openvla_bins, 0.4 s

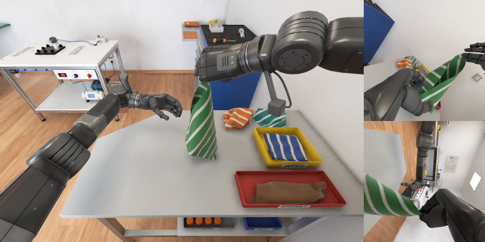R 70 -118 446, -7 -8 99, -100 6 -7, 0, tips 13 40 124, 20 49 125, 4 48 126, -13 48 121, -28 49 109. L -33 -27 578, 64 64 -43, -76 44 -48, 44, tips 15 -17 125, 21 -76 125, 4 -76 125, -13 -77 122, -27 -78 109. Base. Head 0 40. Camera 574, 0 -73 -68

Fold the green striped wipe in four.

128 128 128 128 128 128 0 128 128 128 128 128 128 128 128 128 128 128 128 128 128 128 154 139 121 128 129 128 117 128 128 128 128 128 128 128 128 128 128 128 128 128 128 128 128 128 128 128 128
